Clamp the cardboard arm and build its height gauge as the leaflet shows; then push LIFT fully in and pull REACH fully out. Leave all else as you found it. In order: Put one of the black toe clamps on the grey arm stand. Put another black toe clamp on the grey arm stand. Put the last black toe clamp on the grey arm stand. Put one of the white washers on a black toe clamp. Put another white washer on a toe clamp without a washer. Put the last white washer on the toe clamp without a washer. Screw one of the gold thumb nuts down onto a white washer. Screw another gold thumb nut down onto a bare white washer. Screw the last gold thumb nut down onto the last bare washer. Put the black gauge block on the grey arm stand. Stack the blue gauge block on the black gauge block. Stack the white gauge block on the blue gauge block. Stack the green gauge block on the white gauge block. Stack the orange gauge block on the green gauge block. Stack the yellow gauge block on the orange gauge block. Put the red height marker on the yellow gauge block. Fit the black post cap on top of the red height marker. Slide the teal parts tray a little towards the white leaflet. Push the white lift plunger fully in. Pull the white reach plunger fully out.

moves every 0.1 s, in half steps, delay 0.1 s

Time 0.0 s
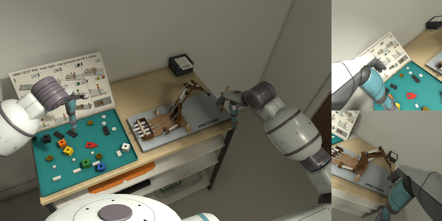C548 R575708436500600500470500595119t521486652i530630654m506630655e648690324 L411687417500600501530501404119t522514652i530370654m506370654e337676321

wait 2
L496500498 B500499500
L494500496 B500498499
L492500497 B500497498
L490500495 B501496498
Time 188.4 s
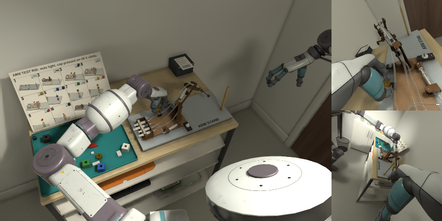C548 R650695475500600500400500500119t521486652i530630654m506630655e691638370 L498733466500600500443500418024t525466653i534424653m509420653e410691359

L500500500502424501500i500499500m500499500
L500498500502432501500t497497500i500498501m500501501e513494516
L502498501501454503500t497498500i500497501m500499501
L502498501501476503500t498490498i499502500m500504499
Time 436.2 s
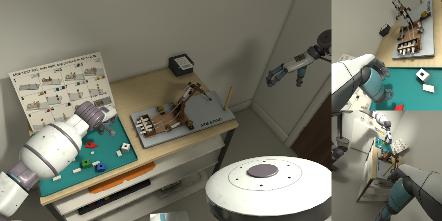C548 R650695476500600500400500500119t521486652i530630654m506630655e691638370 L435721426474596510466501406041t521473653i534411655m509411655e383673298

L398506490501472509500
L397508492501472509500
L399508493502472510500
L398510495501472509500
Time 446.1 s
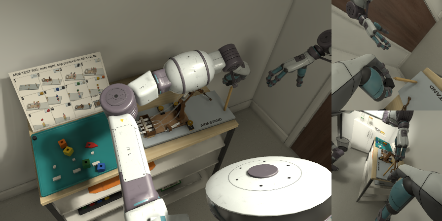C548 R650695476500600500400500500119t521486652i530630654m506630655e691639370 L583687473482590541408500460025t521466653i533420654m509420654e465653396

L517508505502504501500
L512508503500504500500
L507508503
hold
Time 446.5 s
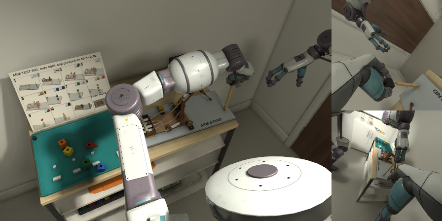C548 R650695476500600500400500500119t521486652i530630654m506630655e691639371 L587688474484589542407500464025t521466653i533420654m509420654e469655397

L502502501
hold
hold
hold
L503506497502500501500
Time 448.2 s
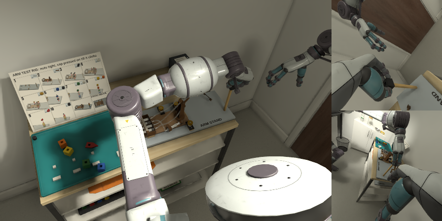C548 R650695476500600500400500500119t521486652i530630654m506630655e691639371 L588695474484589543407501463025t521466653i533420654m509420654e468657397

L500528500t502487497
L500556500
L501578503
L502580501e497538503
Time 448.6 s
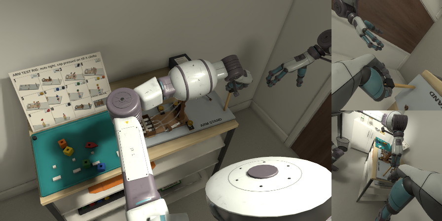C548 R650695475500600500400500500119t521486652i530630654m506630655e691639370 L588701474484589543407501463025t521466653i533420654m509420654e468661398

L501582498e497538503
L501580498e499538502
L503584499
L502578501
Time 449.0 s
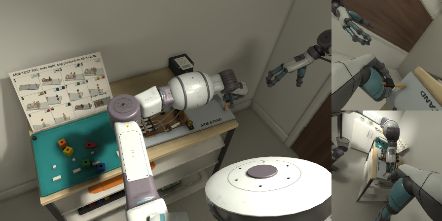C548 R650695475500600500400500500119t521486652i530630654m506630655e691639370 L588719474484589542407501463025t521466653i533420654m509420654e467670398

L501574498
L503560499e502528501
L503538499e502516501
L500520500t501489498i500504499m500504499
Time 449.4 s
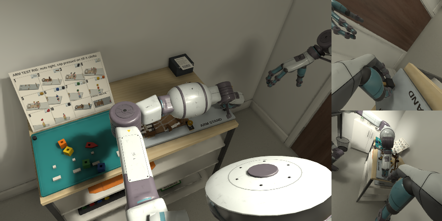C548 R650695476500600500400500500119t521486652i530630654m506630655e691638371 L588734474484589542407501463025t521466653i533421654m509421654e467678398

Lt501496500i500501500m500501500
Lt500501500i500499500m500499500
L502502501
L502502501t500501500i500499500m500499500
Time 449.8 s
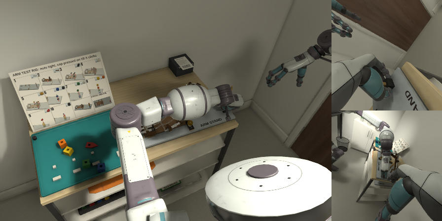C548 R650695475500600500400500500119t521486652i530630654m506630655e691638370 L588736474484589543407501463027t521467653i533420654m509420655e467680398

Li500498500m500499500
Lt501502500i500496500m500497500
Lt501504499i500494500m500496500
Li500494500
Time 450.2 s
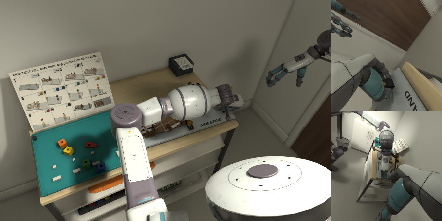C548 R650695475500600500400500500119t521486652i530630654m506630655e691638371 L588736474484589543407501463032t521470653i533417654m509418654e468680398

Lt500501500m500498500
Li500497500m500499500
Li500500501m500498500
Li500501500m500498500
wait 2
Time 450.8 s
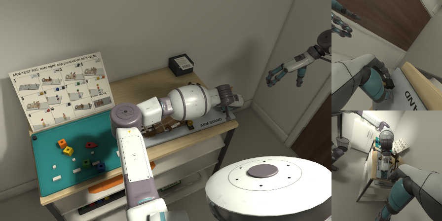C548 R650695476500600500400500500119t521486652i530630654m506630655e691638371 L588737474484589543407501463038t521471653i533413654m509413654e468680398

L500490500
L500478500
L501472503
L503474497500498500500
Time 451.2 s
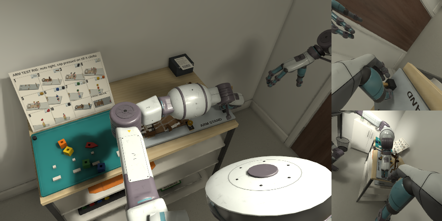C548 R650695476500600500400500500119t521486652i530630654m506630655e691638371 L589733474484589543407501463038t521471653i533413654m509413654e467679398

L511480474500488500500
L516482450500476500500e514484503
L509482432500468500500e514482503
L496480425500464500500e506482502
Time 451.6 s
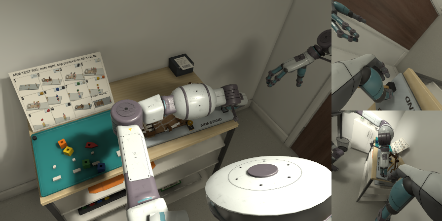C548 R650695476500600500400500500119t521486652i530630654m506630655e691638371 L590729467480589540412502452038t521471653i533413654m509413654e469676399

L477484425499462502500e500484500
L464486431499462502500e494484498
L452488437499462502500e484486496
L445492440499462502500e484488496
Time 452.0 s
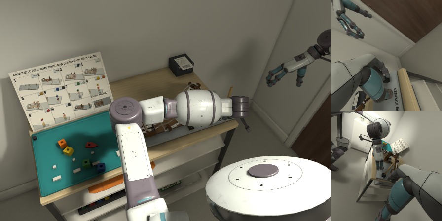C548 R650695476500600500400500500119t521486652i530630654m506630655e691638370 L584725451470589533429502430038t521471653i533413654m509413654e468672399

L440492447499462502500e481488494
L436492450497462503500e481492494
L433494453497462503500e483490493
L431496457498462504500
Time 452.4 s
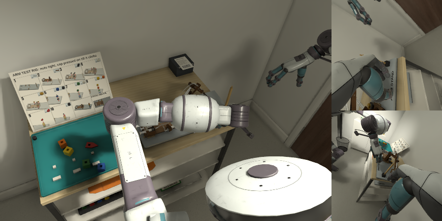C548 R650695475500600500400500500119t521486652i530630654m506630655e691639371 L570724439462590523451502413038t521471653i533413654m509413654e463671397

L428496459499462502500
L427498461497462501500e474480489
L426496463497462503500e479438487
L426496463498462504500e476422484
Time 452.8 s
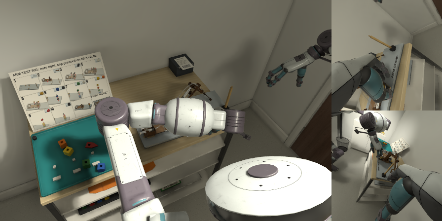C548 R650695476500600500400500500119t521486652i530630654m506630655e691639370 L555723429458590511477502403038t521471653i533413654m509413654e457669395

L426496465498462504500e480422481
Re500500500 L423498466497462503500e478424476
L422498468497462501500e475422472
L420500469497462501500e476424469
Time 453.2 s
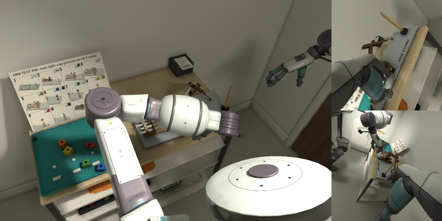C548 R650695475500600500400500500119t521486652i530630654m506630655e691638370 L538723421456590499505501400038t521471653i533413654m509413654e451653390

L421498472497460501500e477426467
L421500472497460501500e480432466
L421498472497462501500e474442463
L419498471497462501500e462470465
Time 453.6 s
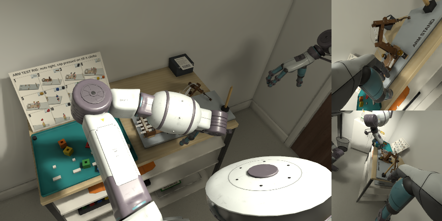C548 R650695476500600500400500500119t521486652i530630654m506630655e691638370 L521723414459590486534501406038t521471653i533413654m509413654e446638383

L418502473497462501500e455494468
L417502475497462501500
L417502475497462501500
L416502472497462501500e442514461
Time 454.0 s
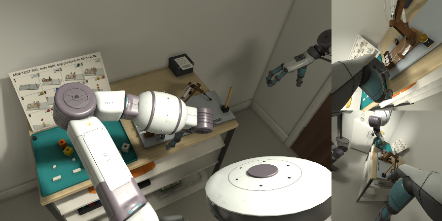C548 R650695476500600500400500500119t521486652i530630654m506630655e691638370 L504723408465590474559500419038t521471653i533413654m509413654e435635375

L417504475497462501500e446508458
L417504475499462502500
L416504474499464502500
L415504476497464501500
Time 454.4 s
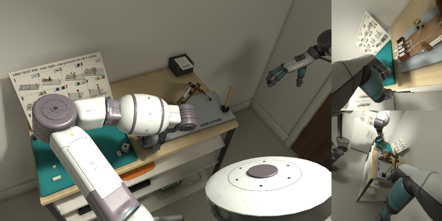C548 R650695476500600500400500500119t521486652i530630654m506630655e691639370 L486723402474590466579500439038t521471653i533413654m509413654e423637366

L415504476497462501500e448516448
L417504476497462501500e453506446
L417504476499462502500e455502442
L417506476499464502500e457502441
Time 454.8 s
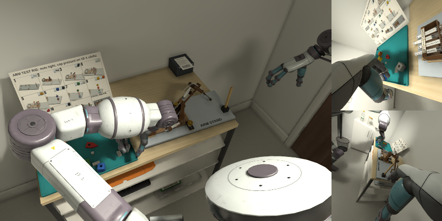C548 R650695476500600500400500500119t521486652i530630654m506630655e691638370 L468724396485590459593499464038t521471653i533413654m509413654e410641354

L416506478499464502500e465500444
L420506478497464501500e466498445
L428506481499468502500e469500448
L435506484499474502500e475500455
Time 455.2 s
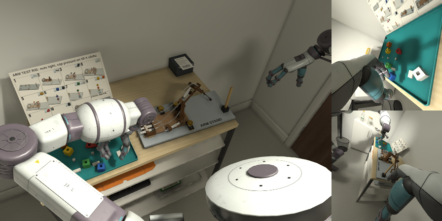C548 R650695476500600500400500500119t521486652i530630654m506630655e691639370 L451726391497590456600499490038t521471653i533413654m509413654e402641341

L447508487499478502500e481504466
L457508489499480502500e484506472
L467508491500486500500e489504478
L474506494500490500500e492504484
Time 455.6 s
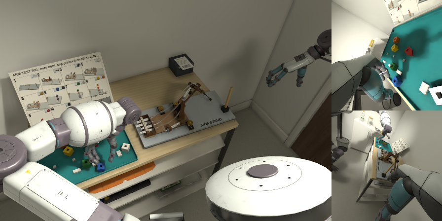C548 R650695476500600500400500500119t521486652i530630654m506630655e691638370 L440727388504589455600499507038t521471653i533413654m509413654e397642332

L483506495499492502500e495504491
L488506497499494502500e497504497
L494504500500496500500e499500497
Le499498497
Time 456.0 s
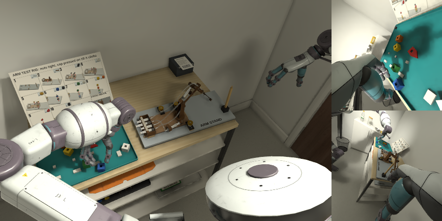C548 R650695476500600500400500500119t521486652i530630654m506630655e691639370 L437728387507589456599499513038t521471653i533413654m509413654e395643329

L498500499
hold
L500500500
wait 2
L499514502
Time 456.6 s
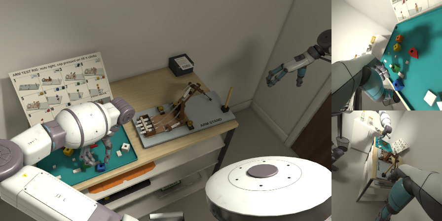C548 R650695476500600500400500500119t521486652i530630654m506630655e691638370 L436729387507589456599499513038t521471653i533413654m509413654e395643329

L498528504499500502500e498522510
L497536501e494534508
L500538500
L500532500
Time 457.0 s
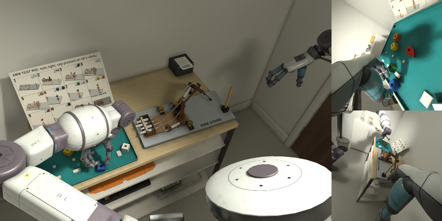C548 R650695476500600500400500500119t521486652i530630654m506630655e691639370 L436735388506589455599500513038t521471653i533413654m509413654e395647331

L500524500
L501518498
L500514500
hold
